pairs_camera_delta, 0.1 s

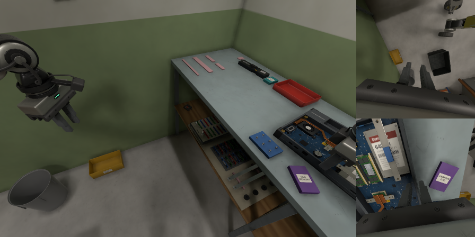R 448 134 441, 0 69 73, -87 37 -34, 20. L -319 16 440, 1 68 73, -12 73 -68, 24. Base. Camera 1308, 0 -69 -72

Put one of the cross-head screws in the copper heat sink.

R: position x=-7 y=-17 z=-10 rotation rx=+0.0 ry=+0.1 rz=+0.2 | base forward=+0 left=+0 turn_left=+0.0
